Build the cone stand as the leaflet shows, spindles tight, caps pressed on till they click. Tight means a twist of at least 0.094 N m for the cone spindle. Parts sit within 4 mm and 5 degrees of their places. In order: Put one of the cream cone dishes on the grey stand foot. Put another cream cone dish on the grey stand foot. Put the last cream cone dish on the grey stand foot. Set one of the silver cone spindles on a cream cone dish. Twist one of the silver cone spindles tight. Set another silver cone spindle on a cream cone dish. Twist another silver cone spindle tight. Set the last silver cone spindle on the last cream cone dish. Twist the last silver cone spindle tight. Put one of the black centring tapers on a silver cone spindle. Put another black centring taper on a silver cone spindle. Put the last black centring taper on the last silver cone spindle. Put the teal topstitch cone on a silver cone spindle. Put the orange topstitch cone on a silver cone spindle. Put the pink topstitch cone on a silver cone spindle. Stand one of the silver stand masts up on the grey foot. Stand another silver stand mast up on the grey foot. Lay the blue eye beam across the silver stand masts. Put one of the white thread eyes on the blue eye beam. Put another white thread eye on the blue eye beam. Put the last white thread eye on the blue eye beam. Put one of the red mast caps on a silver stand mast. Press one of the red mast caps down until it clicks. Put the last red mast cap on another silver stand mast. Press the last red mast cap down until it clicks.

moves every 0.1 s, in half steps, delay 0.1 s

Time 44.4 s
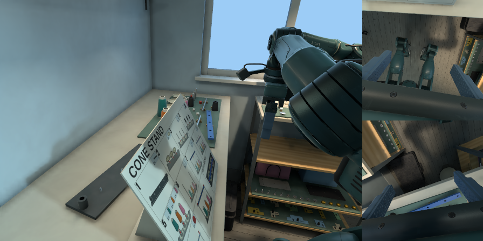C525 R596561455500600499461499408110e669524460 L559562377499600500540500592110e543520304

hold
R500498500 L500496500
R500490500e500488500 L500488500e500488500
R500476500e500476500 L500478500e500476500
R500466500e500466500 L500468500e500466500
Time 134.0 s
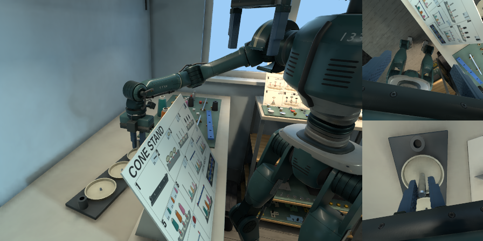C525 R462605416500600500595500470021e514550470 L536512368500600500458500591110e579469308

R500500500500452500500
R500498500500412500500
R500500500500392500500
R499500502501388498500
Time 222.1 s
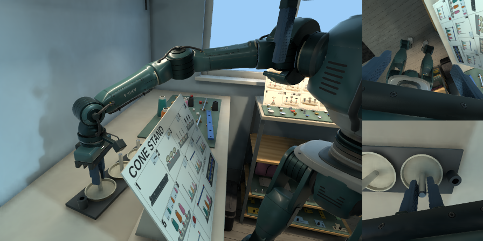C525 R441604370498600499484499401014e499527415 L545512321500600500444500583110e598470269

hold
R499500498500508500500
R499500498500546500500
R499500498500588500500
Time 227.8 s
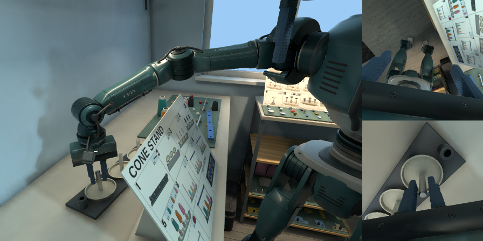C525 R441604370498600501416499446021e499527413 L545512321500600499444500583110e598470269

R502502499499388498500
R500500500502412499500
R499500498502454499500
R499500498500488500500
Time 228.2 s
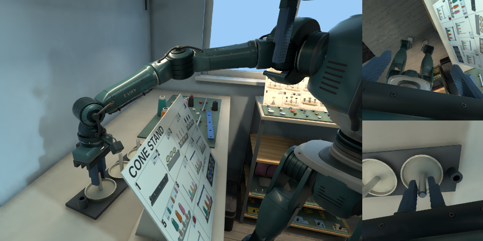C525 R441604370498600499472498404021e499527414 L545512321500600499444500583110e598470269

R500500500
R501500502500502500479
R500500500500500500500
hold
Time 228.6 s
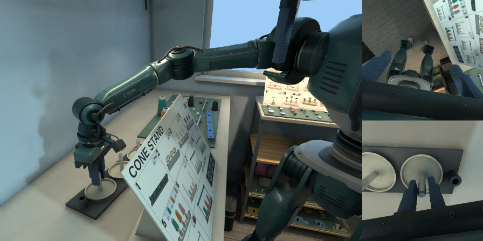C525 R441604370498600499483499401020e499527414 L545512321500600499444500583110e598470269

R499500498
hold
hold
R499500498500526500500
R499500498498570501500
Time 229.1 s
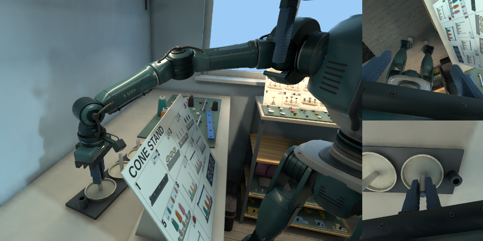C525 R441604370498600499483499401012e499527414 L545512321500600499444500583110e598470269

R499500498500602503500
R499500498500612503500
R500500500500612503500
R500500500500612503500
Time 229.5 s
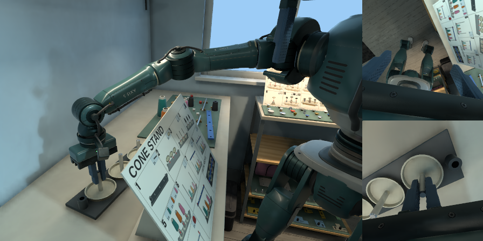C525 R441604370498600500427499431012e499527414 L545512321500600499444500583110e598470269

R500500500500614503500
R500500500501614504500
R500500500501612504500
R501500502501612504500e497494497
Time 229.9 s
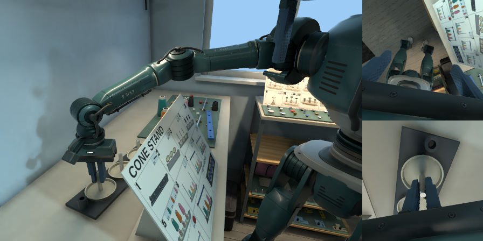C525 R441604370500600501400500508012e499527412 L544512321500600499444500583110e598470269

R501498502501612504500
R503498500503614503500
R503498500503614503500
R503498500503612503500
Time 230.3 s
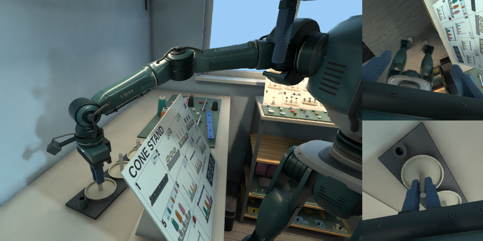C525 R441604370501600501439500579012e498527411 L544512321500600500444500583110e598470269

R503498500503614503500
R503498500503614503500
R504498499503612503500e497492500
R504498499504612502500
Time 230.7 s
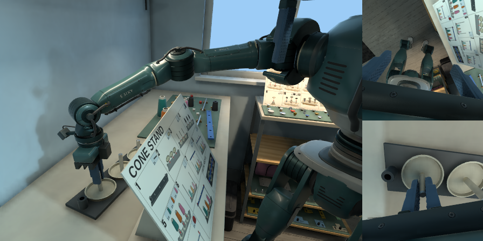C525 R441604370502600500518500598012e498527411 L544512321500600499444500583110e598470269

R503498497503614500500
R503498497503612500500
R503498497501612502500
R503498497500612500500
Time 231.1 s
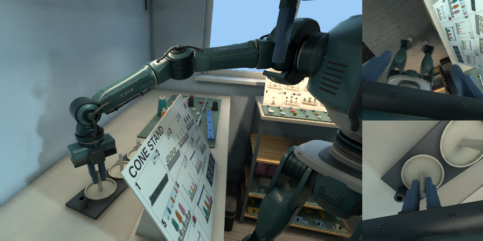C525 R441604370502600499585499552012e498526412 L545512321500600499444500583110e598470269

R502498496500612500500
R502498496500612500500
R502498496500588500500e499492498
R502498496500544500500
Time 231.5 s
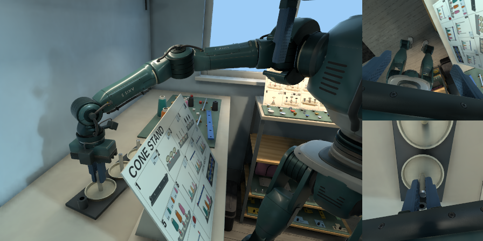C525 R441605370501600498598499483012e498526413 L545512321500600499444500583110e598470269

hold
hold
hold
R500498497500500500510
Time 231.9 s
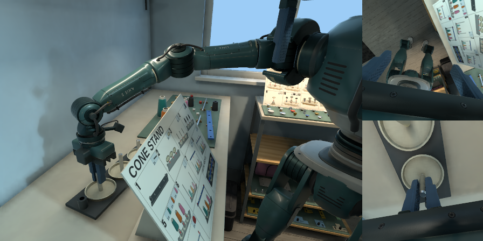C525 R441605370501600498589499454012e498525413 L545512321500600499444500583110e598470269

R500500497500500500509
R500500497
R500500500500498500500
R500500500500476500500
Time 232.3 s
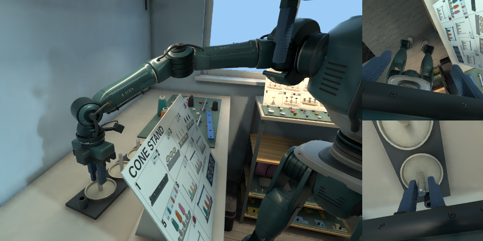C525 R441604370500600498589499454021e498525412 L545512321500600500444500583110e598470269

R500500500499434498500
R501500502500404497500
R501502502502394499500
R500500500500394500500
